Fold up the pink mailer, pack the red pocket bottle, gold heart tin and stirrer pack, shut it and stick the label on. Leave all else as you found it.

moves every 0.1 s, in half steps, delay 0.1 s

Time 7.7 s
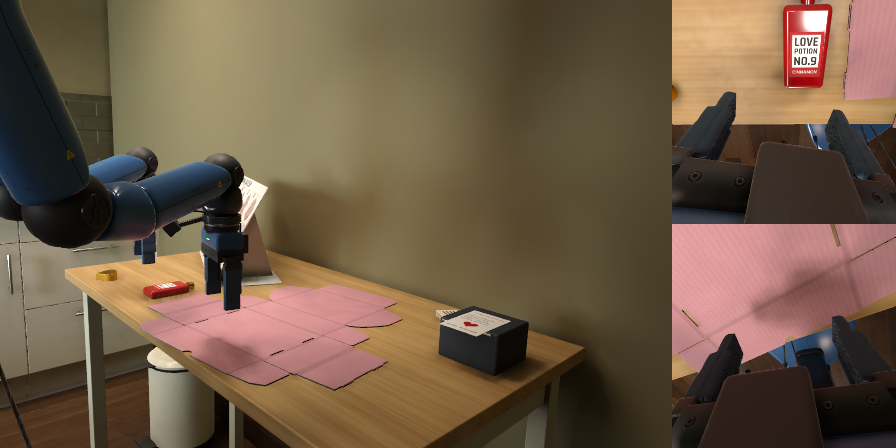C509 R452575478500600500552500415094e422522404 L387575554500600500552500415094e359528480

hold
B502499504
B508496516
B517492531
B525488543
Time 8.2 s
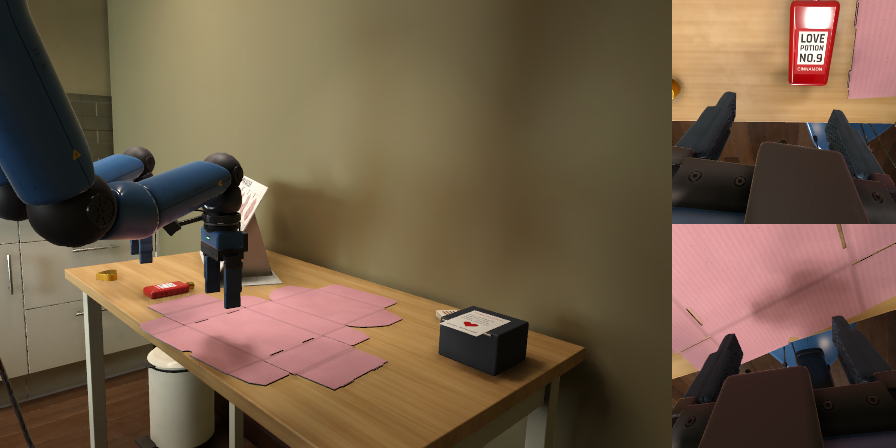C509 R452575479500600500554500416094e424522405 L385575554500600500554500416094e359528480

B530486552
B532486557
B531486556
B528488551
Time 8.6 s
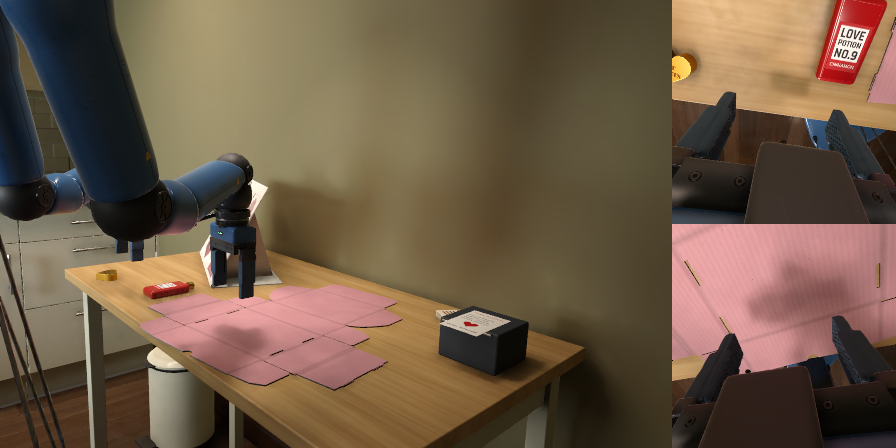C509 R453575494500600500566500425094e436522416 L376575558500600500566500425094e361528481

B522490542
B515493530
B507496515
hold
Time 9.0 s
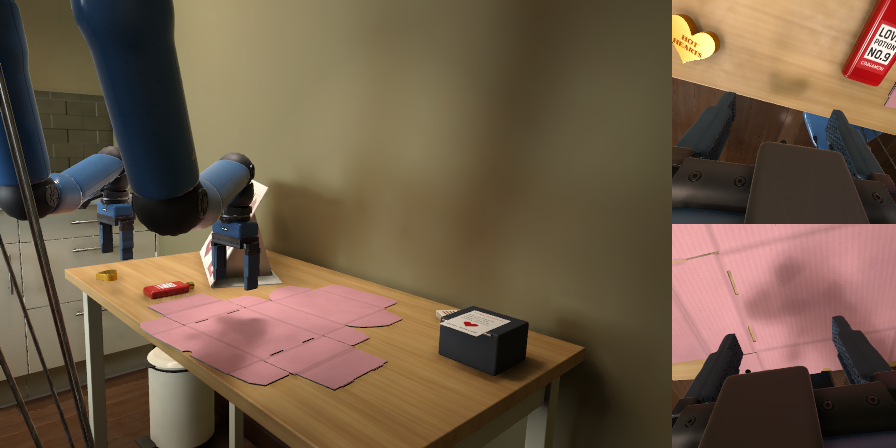C509 R452575507500600500576500435094e445522427 L367575561500600500576500435094e362528481

hold
hold
hold
hold
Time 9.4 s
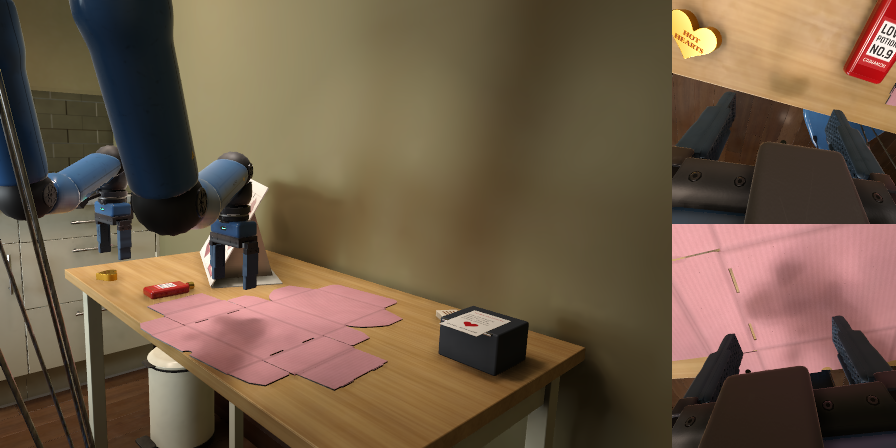C509 R451575507500600500576500435094e445522428 L366575560500600500576500435094e362528481

hold
hold
hold
hold
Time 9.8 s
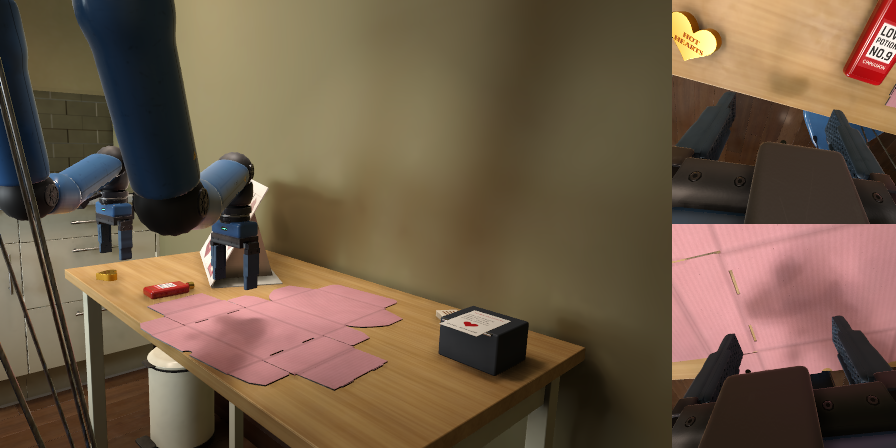C509 R452575507500600500576500435094e446522428 L367575560500600500576500435094e362528481

R548510489501500502496 L548506491500500500496
R599522478 L598514483499500498500
R622526472501500502500 L619518478
R622526472502500503500 L620518480499500498500
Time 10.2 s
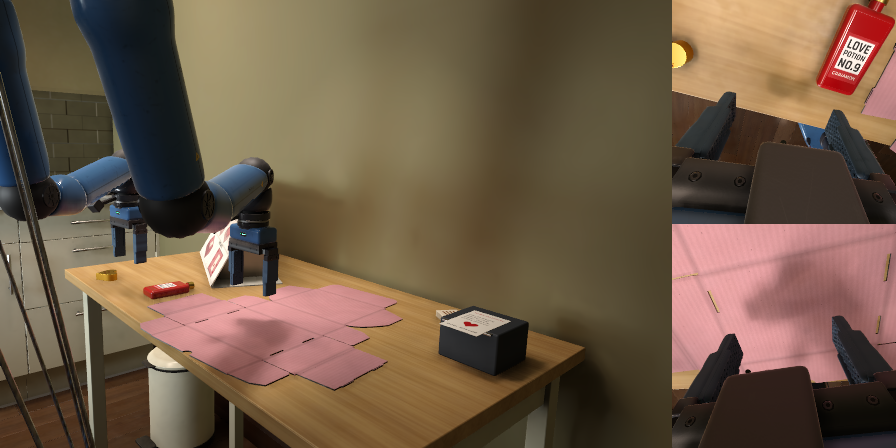C509 R465578504499600500576501435094e449523426 L380577558500600499576499435094e364528480

R619526471 L617518479
R614522475503500501500 L616516481499500496500
R608522476 L614516479
R602522475502500499500 L614516479498498497500
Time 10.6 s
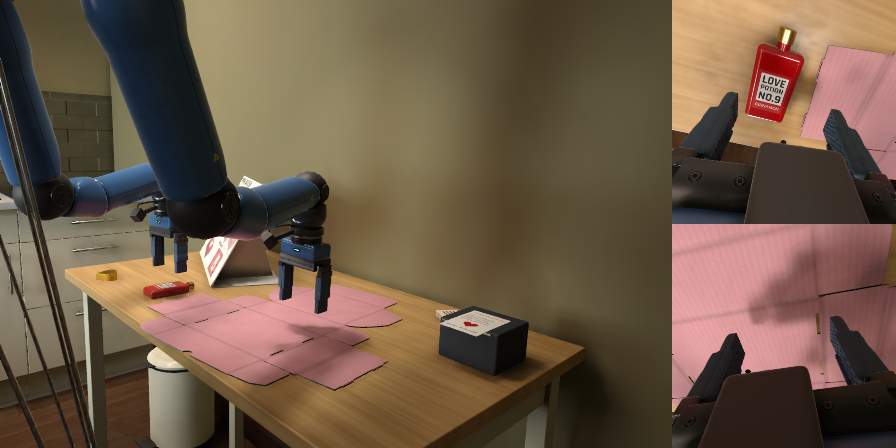C509 R488583499497600502576504435090e458523424 L402581554501600499576499435090e370528481

R587518478 L617518479
R567514485501500502500 L617516482498500497500
R549508490 L610516482
R535506490 L600514482
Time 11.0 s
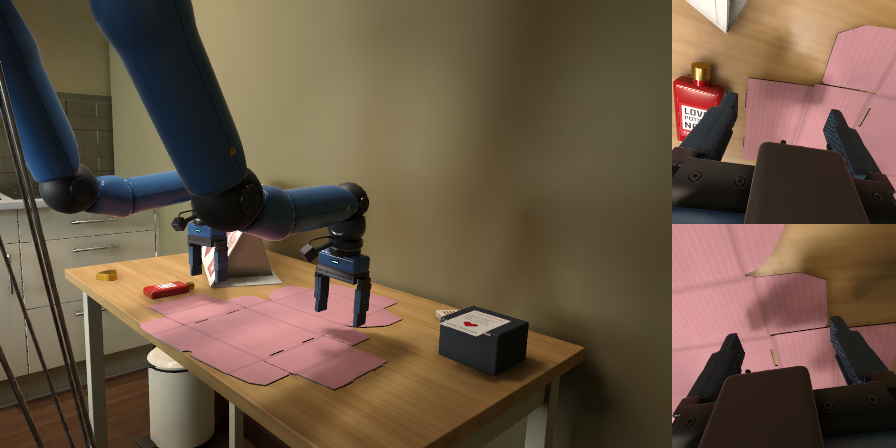C509 R508587494495600503576506435090e466520426 L430585549502600497576496435090e379525486

R517502496 L582510485501500497500
L564508490
L546506492
R499500498 L533504494499500498500
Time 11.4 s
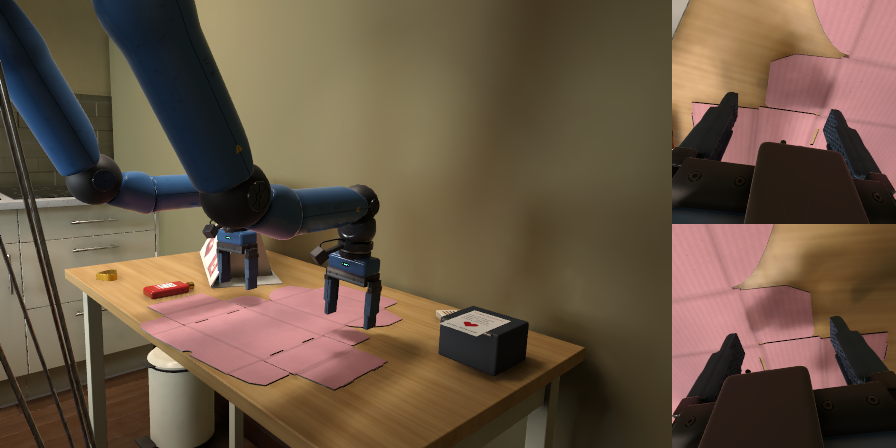C509 R512588493496600503576505435090e468519427 L447588546503600497576496435090e389521490

L518502497
L504500499
hold
hold
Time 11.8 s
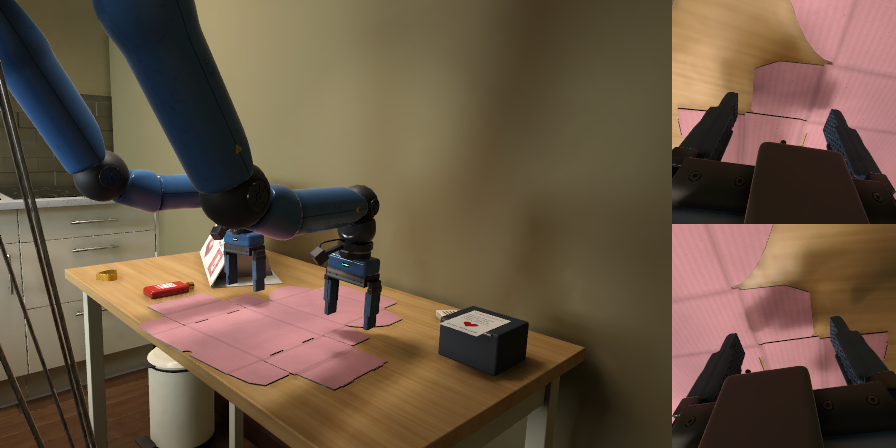C509 R512588493496600503576505435090e468519426 L451588545504600497576495435090e392519491

hold
hold
R497526502 L499524498
R495548503500498500500 L501548497
R497544502 L501546497
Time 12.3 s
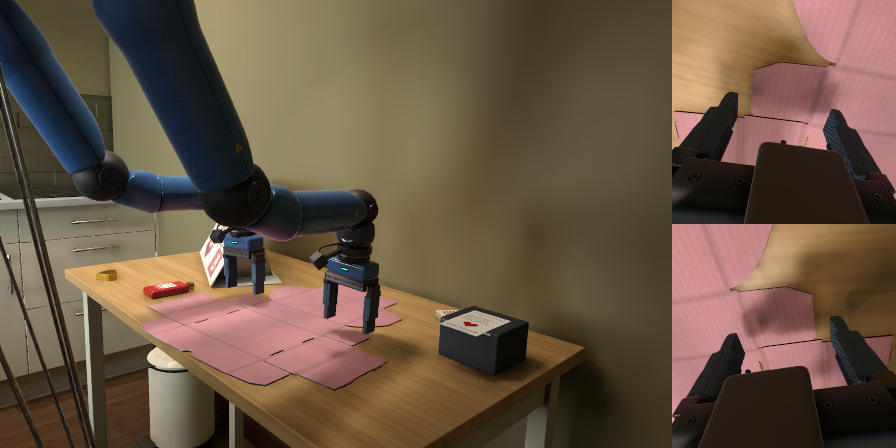C509 R511592493496600503576505435090e468519427 L450592545504600497576495435090e392519492

R498530501502500499500 L500530500
R500518500 L499520498
R499512498 L499512498
R499514498 L499514498499500498500
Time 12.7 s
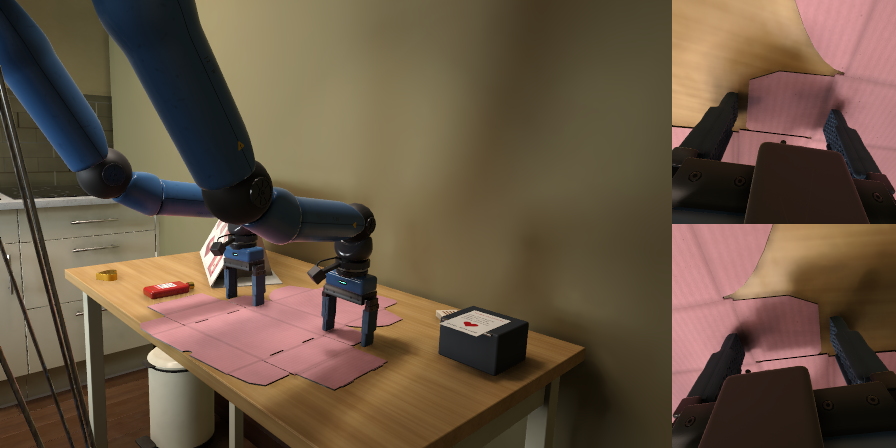C509 R511597494497600504576505435090e469518428 L450597545503600498576496435090e393518493

hold
hold
R497508499 L499508496
R493502500 L501502494
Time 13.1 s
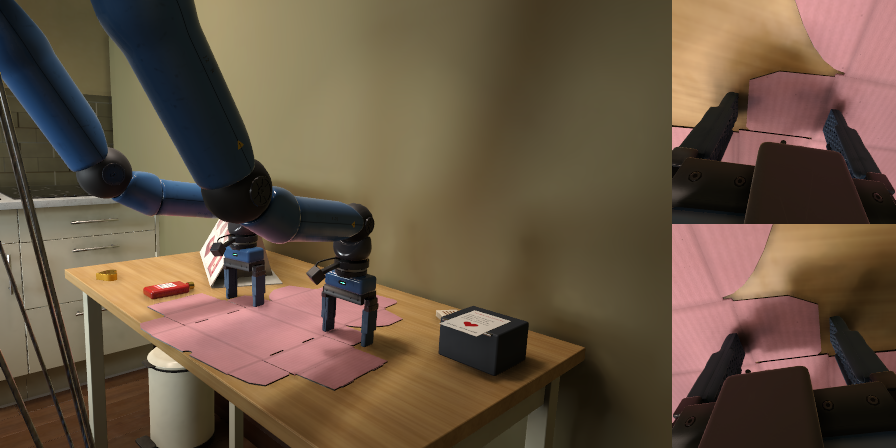C509 R511597494498600503576503435090e469518429 L450597545503600498576497435090e394518493

R484500509 L511502485
R475500517 L521500478
R480496514 L516498481
R489490508 L509492489
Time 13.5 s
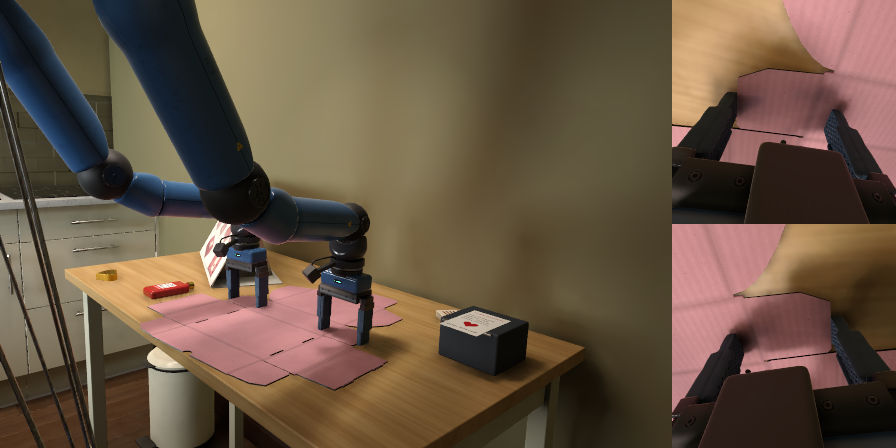C509 R509597495498600502576503435092e468518429 L452597543503600498576497435092e394519492

R490480510 L510480490
R486472512 L512472489
R483464514 L516464484
R483466514 L517466483
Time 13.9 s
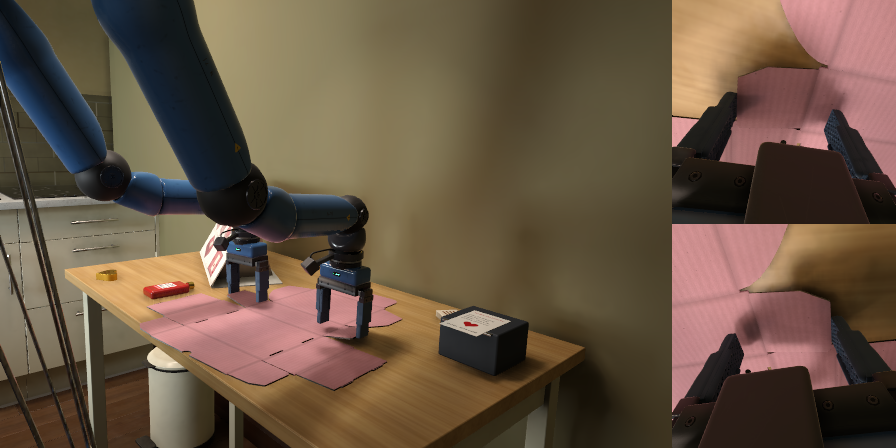C509 R508592495498600502576503435092e467519428 L453593543502600498576497435092e393519491

R498496501 L501496497
R515530487 L485530513
R519542485 L484542516
R510532493 L494532509
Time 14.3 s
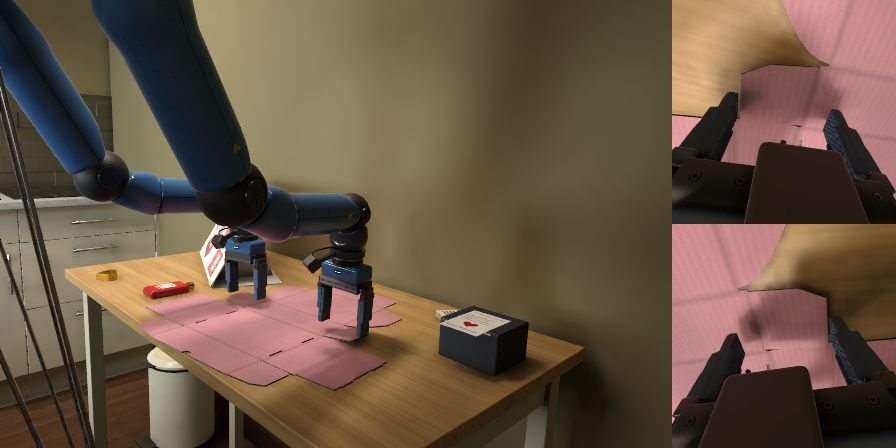C509 R510593494497600503576504435090e467519428 L451594544503600497576496435090e393519491

R493516505501500502500 L505516494499500498500
R482500513505500504500 L514500485497500495500
R484482511512500514500 L513484486490500485500
R490466507518500522495 L509468492482500478495
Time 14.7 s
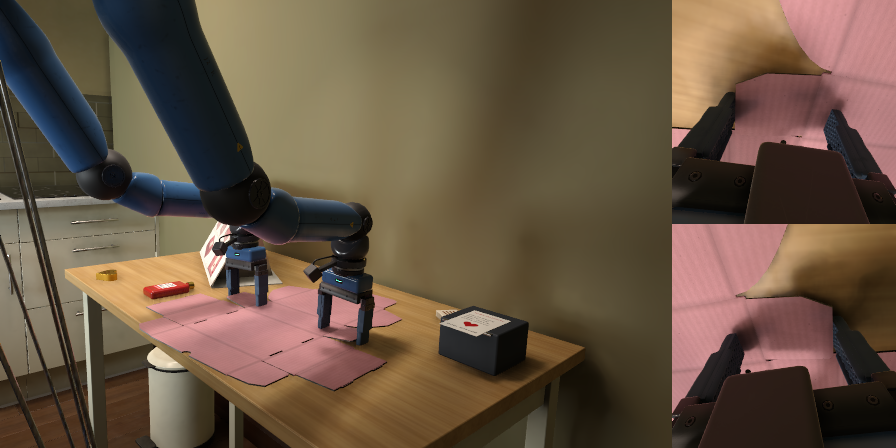C509 R509597495495600504576506435091e468518428 L452597543505600496576494435091e393519492

R489458508523500526500 L510458490477500474500
R487454509525500529479 L510452490475500471479
R487452509526498531500 L511452488474500469500
R485452513525498529461 L513454486475500471460
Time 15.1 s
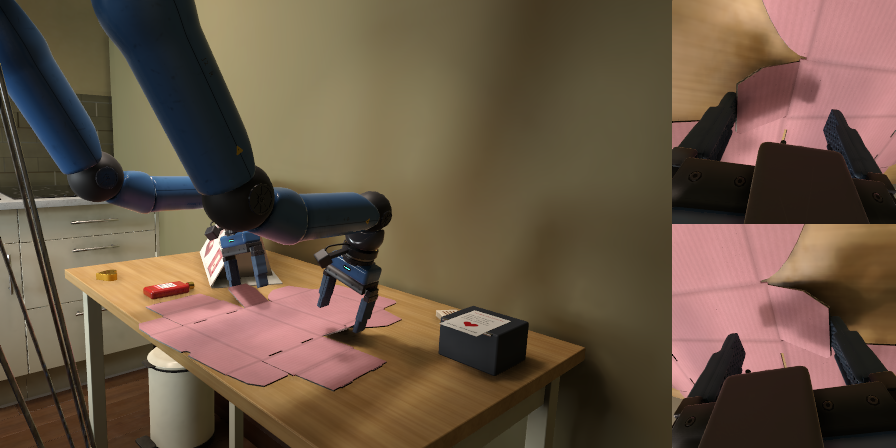C509 R507587496476595521572532439081e470520424 L454587542525595480572468439085e389520493

R478460520516500520500 L522462480484500480500
R468472527507500510471 L532472473492500491467
R460494533502500503500 L539494465
R456516535 L543514463
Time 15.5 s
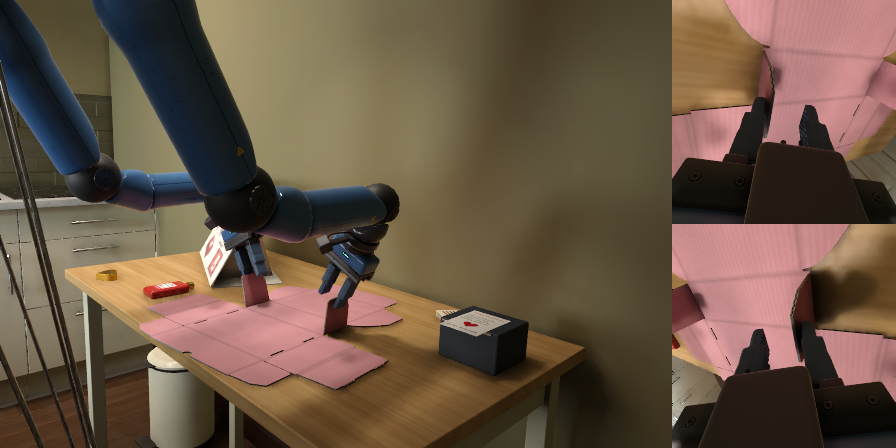C509 R501580501464588530568547443030e471520423 L460580537536588470568453443031e387520493

R455532536 L544532462
R456540538 L544542462
R466540531 L535542470
R477530519 L523528481
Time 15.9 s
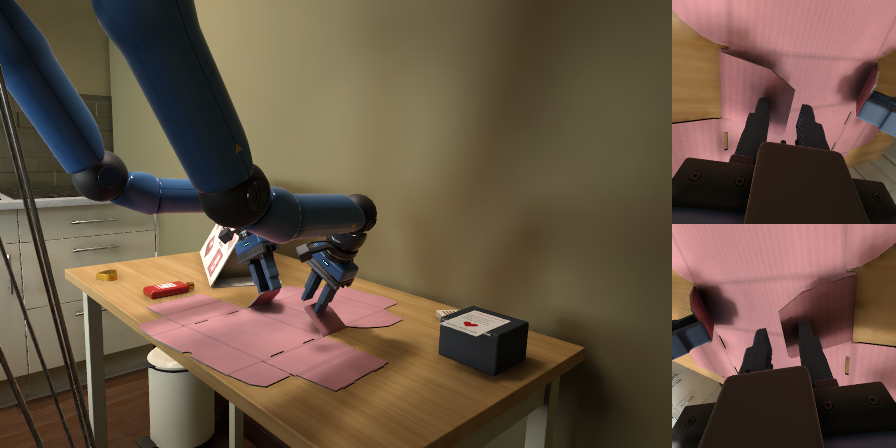C509 R492587509464588530568547443030e468519427 L469587528535588470568453443030e392519492

R497488499495500493500 L502486499505500504500
R519444485491500487500 L480444514511500512500
R531426471486500483500 L467426526514500517500
R534434457483500483540 L453432528515500519540
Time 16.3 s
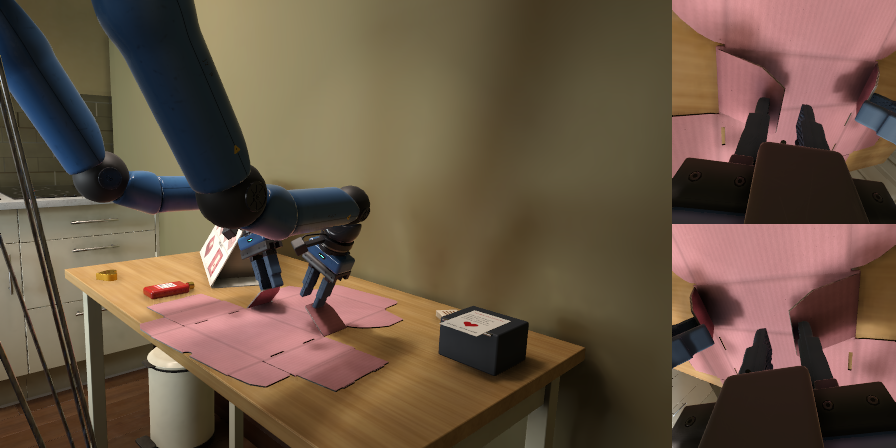C509 R493582509470592526570539441030e467519427 L468582530530592475570460441030e392520490

R518462431487500485540 L429462506514500517540
R496494403489500488540 L405494479512500514540
R478514388489500488540 L393514462508500511540
R470520390490500490540 L395520454508500511540
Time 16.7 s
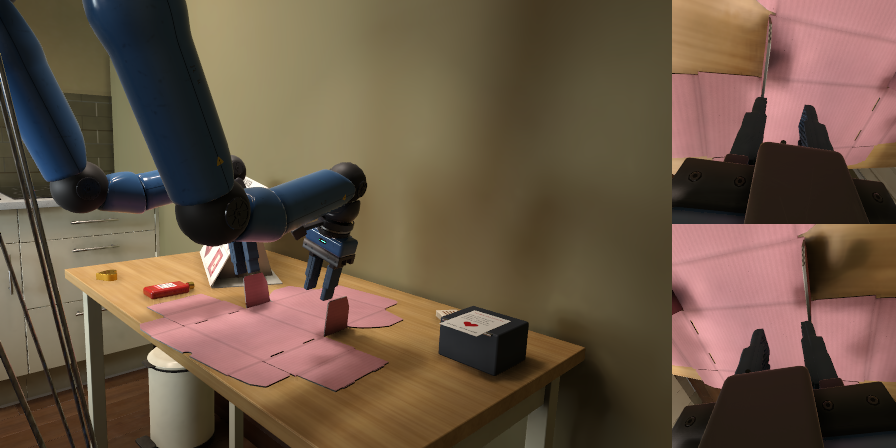C509 R496575495480596518574527438035e462524419 L455575530521596483574473438036e385524484

R463530397490500490540 L404530445508500511540
R457540403490500490500 L412540440508500511500
R453546408490500490500 L419546439508502511500
R453546415490500490500 L425544440508502511500
